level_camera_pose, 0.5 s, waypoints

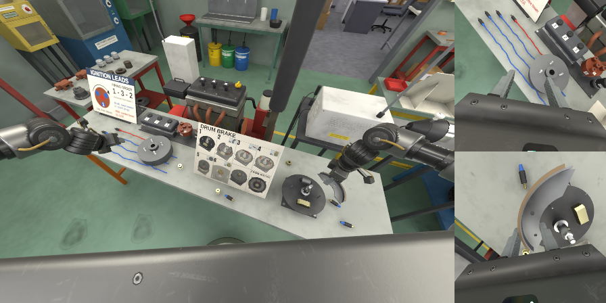R 468 640 309, 0 100 0, -65 0 -76, 38. L -521 539 442, -22 77 60, 94 0 34, 62. Base. Camera 785, 0 81 59, 100 0 0
R617660327500600500435500424038 L370635361478577560594500534062 B500500500

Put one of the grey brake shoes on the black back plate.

R613664322500600500411500454027 L370635360
